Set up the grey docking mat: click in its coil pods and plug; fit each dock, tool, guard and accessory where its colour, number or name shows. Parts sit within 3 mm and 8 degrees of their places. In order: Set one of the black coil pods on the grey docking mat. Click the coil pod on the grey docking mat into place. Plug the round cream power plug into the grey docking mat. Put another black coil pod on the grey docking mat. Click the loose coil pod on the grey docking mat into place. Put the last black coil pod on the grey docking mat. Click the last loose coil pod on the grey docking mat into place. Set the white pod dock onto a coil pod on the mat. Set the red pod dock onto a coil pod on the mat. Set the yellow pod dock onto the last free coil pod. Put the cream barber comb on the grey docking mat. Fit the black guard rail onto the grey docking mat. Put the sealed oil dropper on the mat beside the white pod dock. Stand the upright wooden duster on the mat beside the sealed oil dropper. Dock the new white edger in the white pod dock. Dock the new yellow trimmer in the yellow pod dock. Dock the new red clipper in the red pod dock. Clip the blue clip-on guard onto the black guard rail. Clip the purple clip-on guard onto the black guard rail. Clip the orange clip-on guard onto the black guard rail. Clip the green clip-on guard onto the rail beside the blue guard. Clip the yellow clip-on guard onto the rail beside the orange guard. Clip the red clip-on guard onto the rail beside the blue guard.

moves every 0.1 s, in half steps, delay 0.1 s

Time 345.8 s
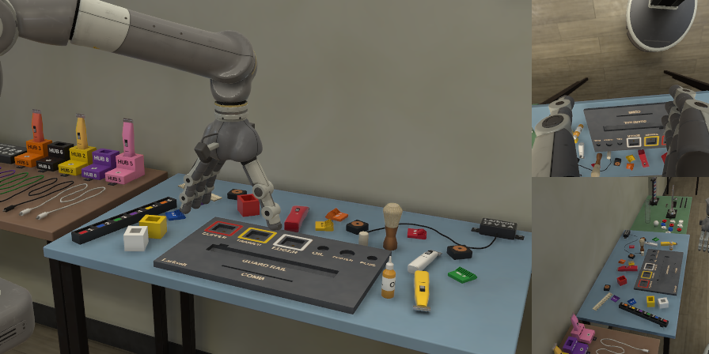C520 R485618537500600500417500555152t500408676i530590678m500590678r470590678e392529509

hold
R500496500
R500488500e500490500
R500478500e500476500
R500468500e500466500
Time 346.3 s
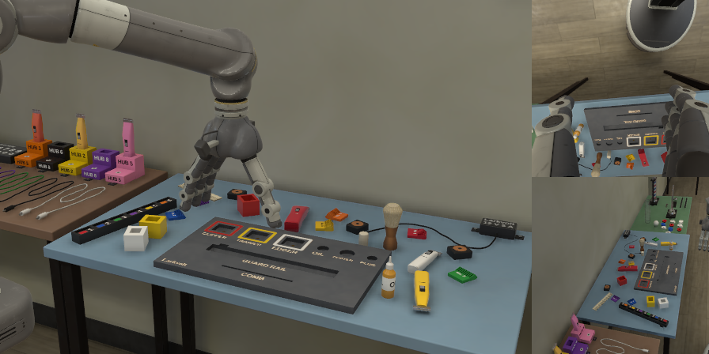C520 R485616537500600500417500555152t500408676i530590678m500590678r470590678e392528509

R500460500e500462500
R500452500e498460499
R500450500e498460499
R500456500e500460500
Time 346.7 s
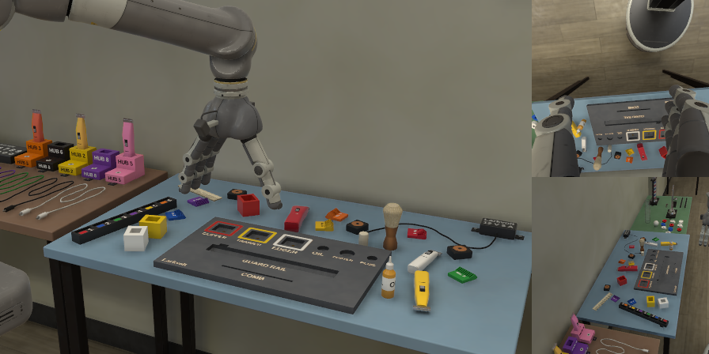C520 R485606538500600500417500555152t500408676i530590678m500590678r470590678e392520509

R500462500e500460500
R500462500e500460500
R498462499e500460500
R500460500e500460500
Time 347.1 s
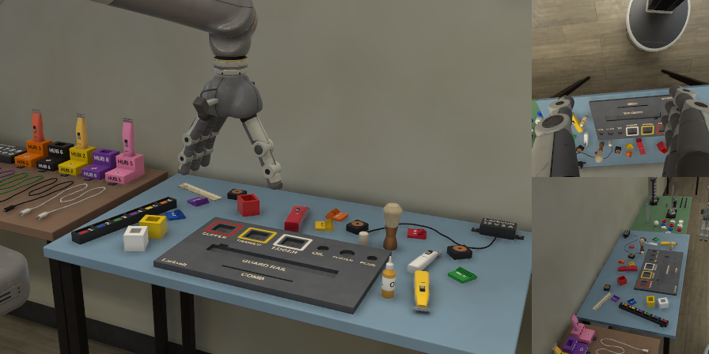C520 R485597537500600500417500555152t500408676i530590678m500590678r470590678e392511509

R500460500e500460500
R500462500e500460500
R500462500e500460500
R500460500e500460500
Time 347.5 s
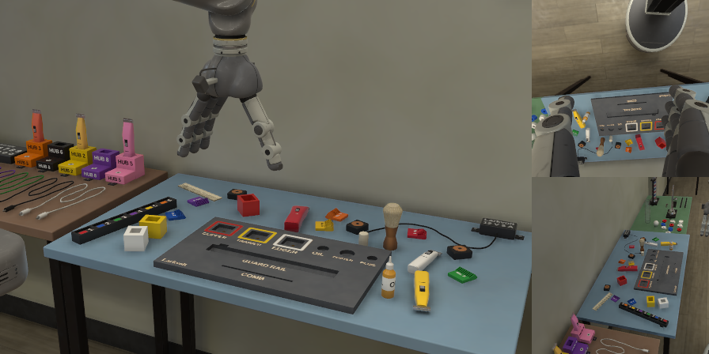C520 R485588537500600500417500555152t500408676i530590678m500590678r470590678e392502509

R500458500e500460500
R500460500e500460500
R500460500e500460500
R500460500e500460500
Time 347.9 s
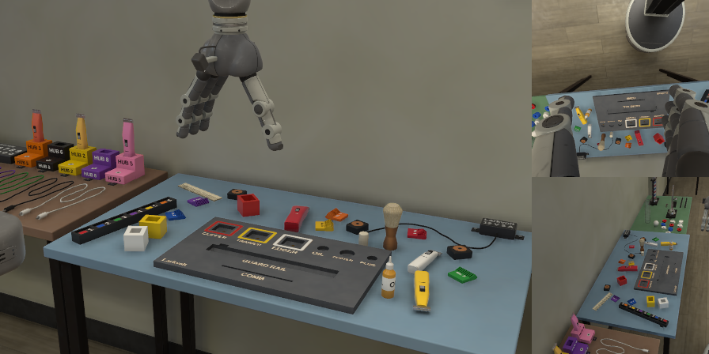C520 R485579537500600500417500555152t500408676i530590678m500590678r470590678e392493509

R500460500e500460500
R500462500e500460500
R500464500e500460500
R500470500e502460501
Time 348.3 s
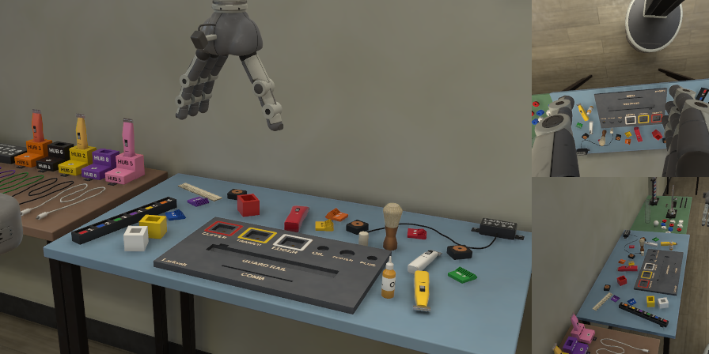C520 R485570537500600500417500555152t500408676i530590678m500590678r470590678e392484509

R500480500e502470501
R500492500e500486500
hold
hold
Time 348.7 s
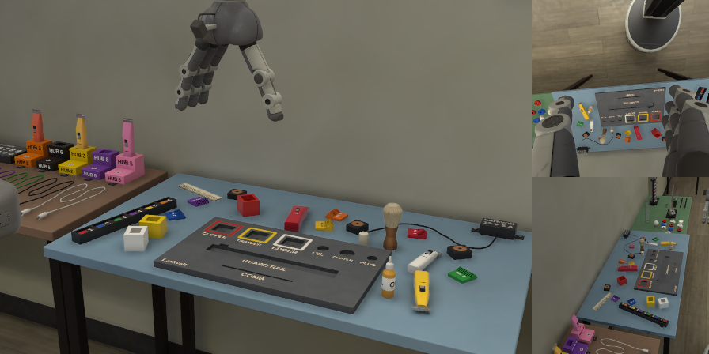C520 R485567537500600500417500555152t500408676i530590678m500590678r470590678e393477509

hold
hold
R499492502
R499484502
R500480500
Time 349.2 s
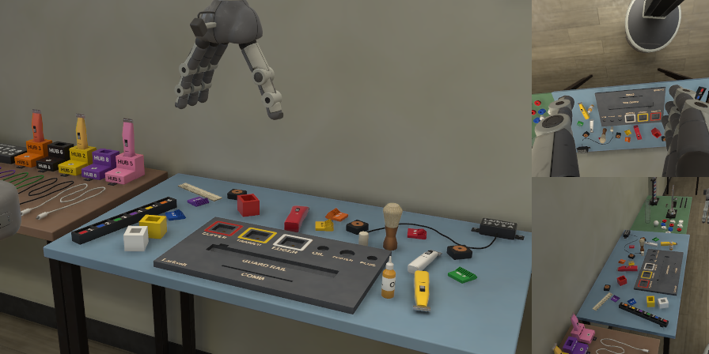C520 R485566538500600500417500555152t500408676i530590678m500590678r470590678e392478509

R498484499
R500490500
hold
R500500500
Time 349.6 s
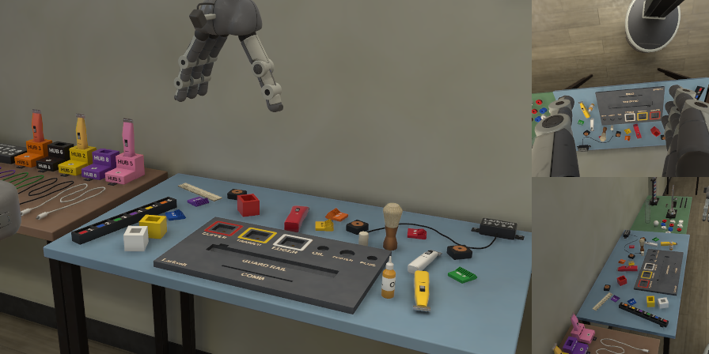C520 R485563538500600500417500555152t500408676i530590678m500590678r470590678e392477509

hold
hold
B505500496
B513500489
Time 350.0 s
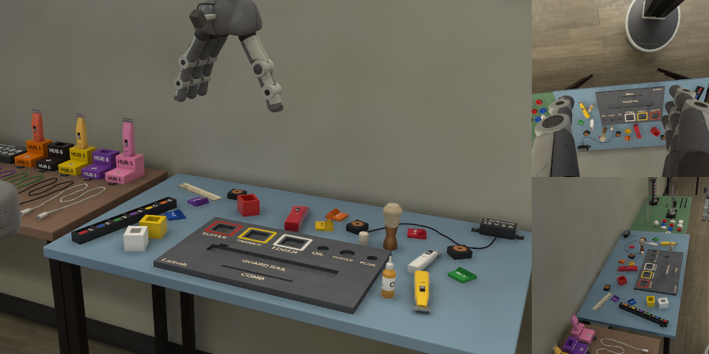C520 R485563538500600500417500555152t500408676i530590678m500590678r470590678e392477509

B522500480
R503502502 B530499472
R503500499 B538499464
B546498459
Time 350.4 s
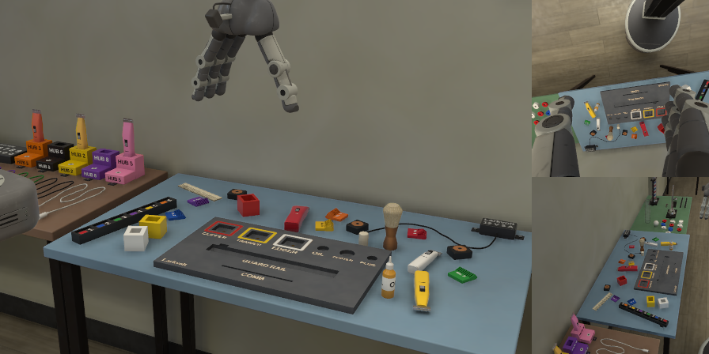C520 R494563537500600500421500561152t500408676i530590678m500590678r470590678e398477515

B553498454
R503502502 B558497449
B561497445
B564497443
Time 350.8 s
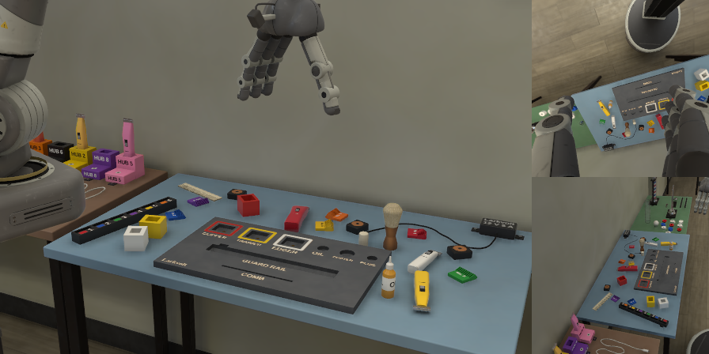C520 R514563535500600500431500572152t500408676i530590678m500590678r470590678e415477527

R501500498 B567496442
B568496439
B567496441
B565496443
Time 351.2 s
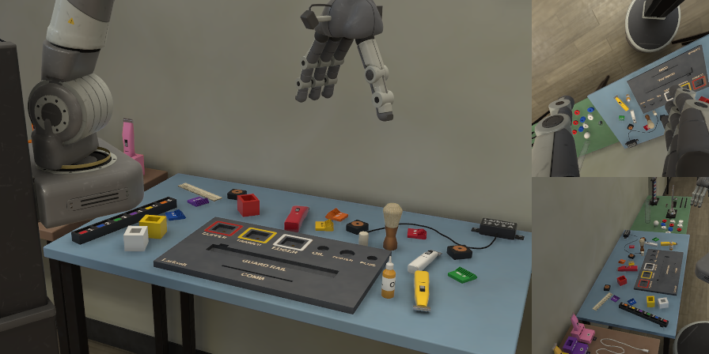C520 R539563528500600500446500584152t500408676i530590678m500590678r470590678e438477538

B563496445
B558497449
B553497454
B547498459
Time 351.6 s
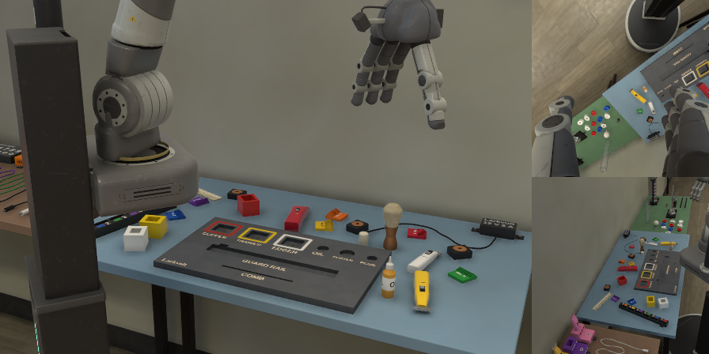C520 R559563518500600500461500592152t500408676i530590678m500590678r470590678e463477545

B540498466
R499498502 B532499472
B524499479
B515499487
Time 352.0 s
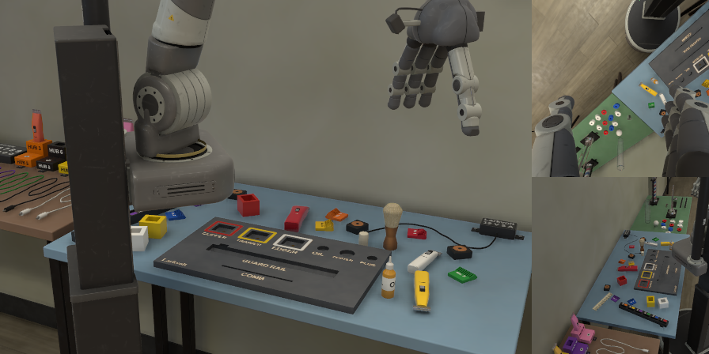C520 R571563511500600500470500595152t500408676i530590678m500590678r470590678e479477548

R497500501 B506499494
hold
R497498501
hold
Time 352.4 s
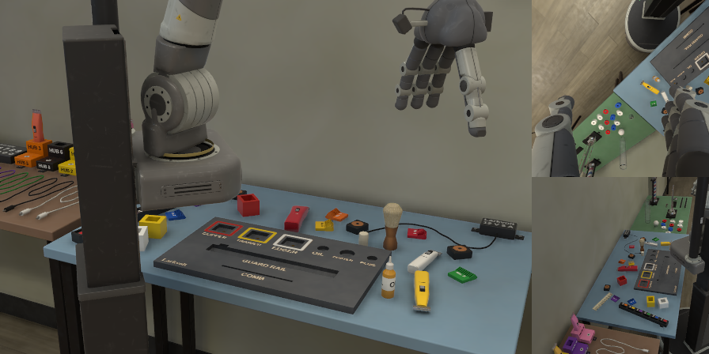C520 R572563510500600500472500596152t500408676i530590678m500590678r470590678e483477548

hold
hold
hold
hold
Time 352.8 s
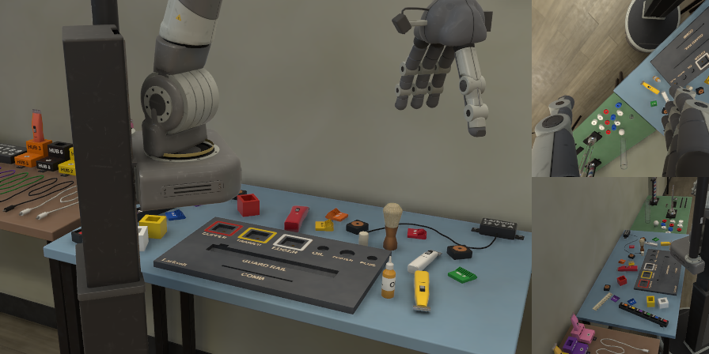C520 R572563509500600500472500596152t500408676i530590678m500590678r470590678e483477548

hold
R499494509500496500500t500503500i500497500m500497500r500497500
R498490522500492500500t500511500i500489500m500489500r500489500
R496510552500480500500t500511500i500489500m500489500r500489500
R496538580500470500500t500510499i500490499m500490499r500490499
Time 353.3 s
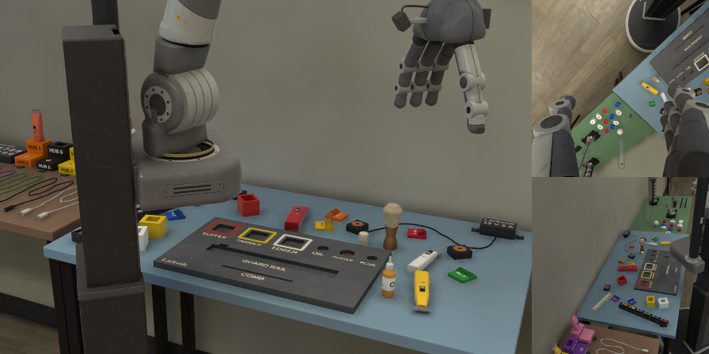C520 R572562511500600500469500595150t500412677i530585679m500585679r470585679e482477549

R496556591500464500500t500508499i500490499m500490499r500490499
R495564596500462500500t500507500i500489500m500489500r500489500
R492566596500462500500t500506500i500488500m500488500r500488500
R493566599500462500500t500507500i500488500m500488500r500488500
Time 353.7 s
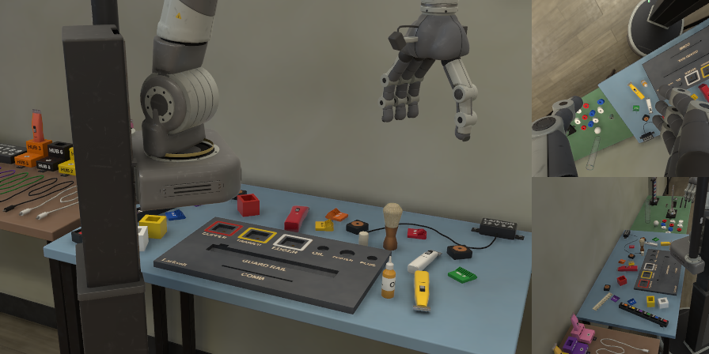C520 R571573531500600500445500584124t500424676i530571678m500571678r470571678e479476553

R494566597500462500500t500508500i500488500m500488500r500488500
R492566596503462499500t500508499i500488500m500488500r500488500
R492568596503460499500t500509499i500488500m500488500r500488500
R493566595500462500500t500510500i500488500m500488500r500488500
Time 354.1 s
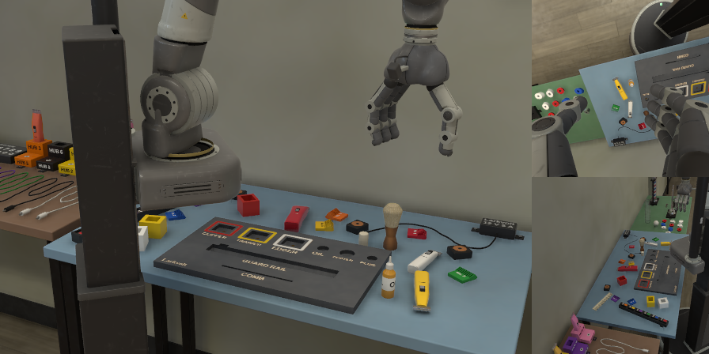C520 R569588553500600500423500564101t500432676i530556678m500556678r470556678e480476556

R494566597500462500500t500510500i500488500m500488500r500488500
R494566597503462499500t500511500i500495500m500495500r500495500
R495566596503462499500t500511500i500495500m500495500r500495500
R493568595501462498500t500511500
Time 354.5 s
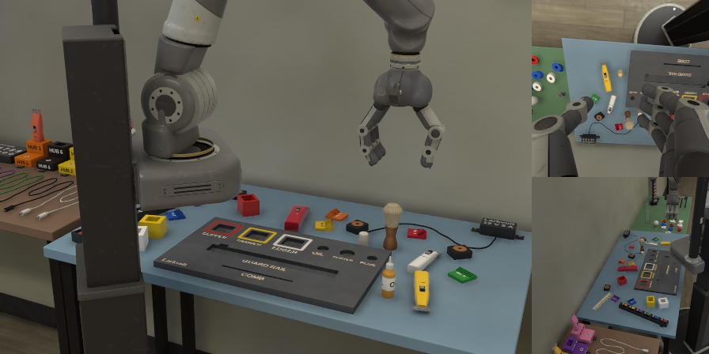C520 R568603574500600500407500538077t500443676i530543678m500543678r470543678e488478558

R494568597501462498500t500512500i500497500m500497500r500497500
R494566597500462500500t500504500i500497500m500497500r500497500
R494566597500462500500t500516497i500490498m500490498r500490498
R495566596501462498500t500503500i500498500m500498500r500498500
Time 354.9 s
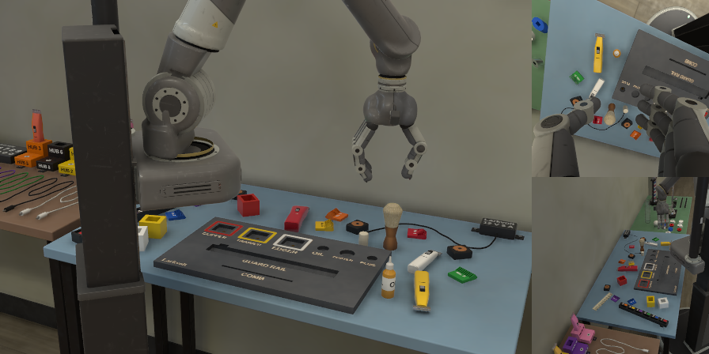C520 R566618596499600499400499509062t500454676i530540678m500540678r470540678e502483561

R494566597503460499500t500516497i500494499m500494499r500494499
R494564597503462499500t500497501i500505501m500505501r500505501
R493566595501462498500
R495566596501462498500
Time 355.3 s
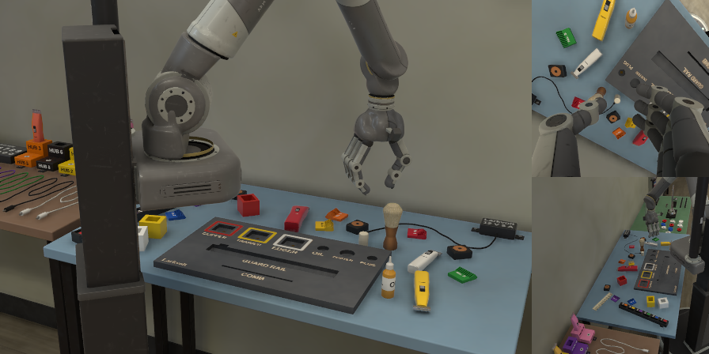C520 R565633618499600500402499479046t500465675i530535677m500535677r470535677e517493569

R494566597501462498500
R494566597501462498500
R493568595501462498500
R496570591503462499500
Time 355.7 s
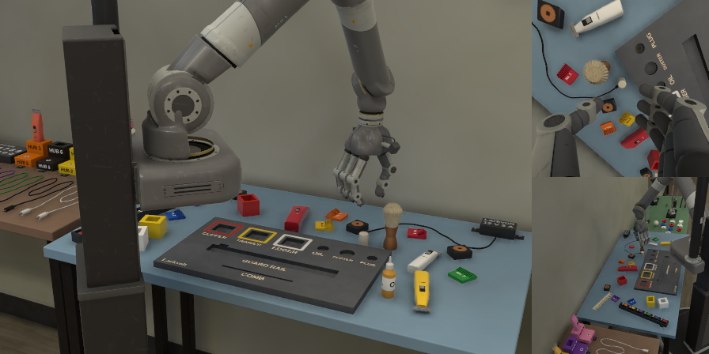C520 R563649640500600499413499451057t500459676i530539678m500539678r470539678e529506583

R496572580503468499500
R497570562501476498500
R500556535501486498500
R501538510
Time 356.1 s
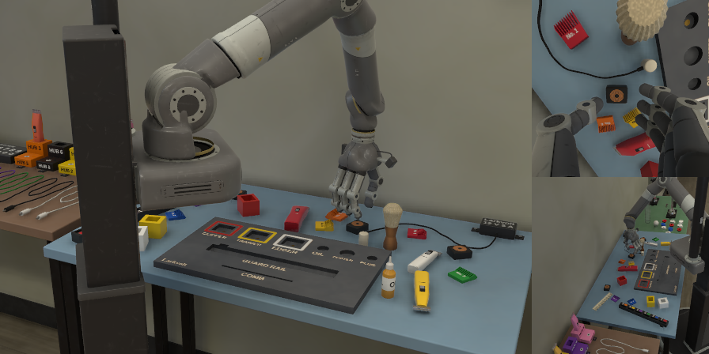C520 R562665658499600499428499431058t500458676i530539678m500539678r470539678e536522597

R503518499
hold
hold
hold
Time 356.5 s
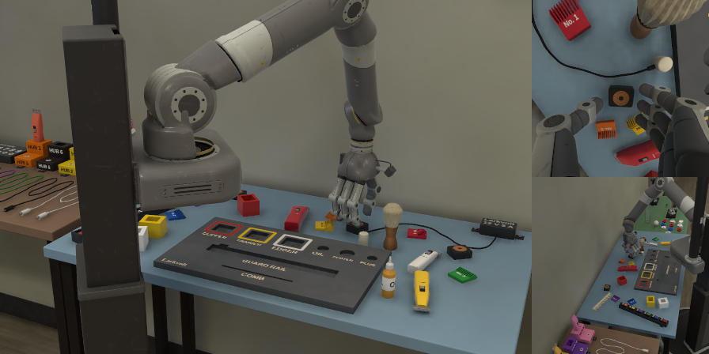C520 R562670659500600500429500429058t500458676i530539678m500539678r470539678e537526599

hold
hold
R499498497
hold
hold
